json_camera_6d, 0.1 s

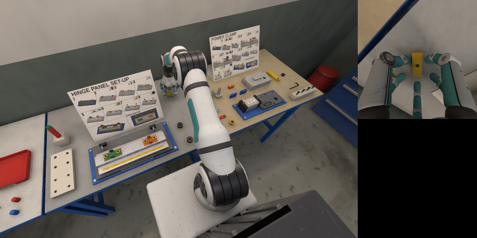R -60 -185 1081, 0 57 82, -93 30 -21, 61, tips 0 -39 147, 36 -12 147, 23 31 147, -22 30 147, -36 -11 147. Base. Head -23 55. Camera 818, 0 -57 -82
{"arm": {"position": [-0.060, -0.185, 1.081], "rotation": [0.363, 0.766, -0.531, -0.932, 0.296, -0.209], "gripper": 0.061, "thumb": [0.000, -0.039, 0.147], "index": [0.036, -0.012, 0.147], "middle": [0.023, 0.031, 0.147], "ring": [-0.022, 0.030, 0.147], "little": [-0.036, -0.011, 0.147]}, "base": [0.000, 0.000, 0.000], "head": [-0.409, 0.968]}

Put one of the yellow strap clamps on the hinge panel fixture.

{"arm": {"position": [-0.060, -0.177, 1.093], "rotation": [0.363, 0.767, -0.529, -0.932, 0.296, -0.210], "gripper": 0.051, "thumb": [0.000, -0.033, 0.147], "index": [0.032, -0.010, 0.147], "middle": [0.020, 0.027, 0.147], "ring": [-0.019, 0.026, 0.147], "little": [-0.031, -0.010, 0.147]}, "base": [0.000, 0.000, 0.000], "head": [-0.409, 0.967]}
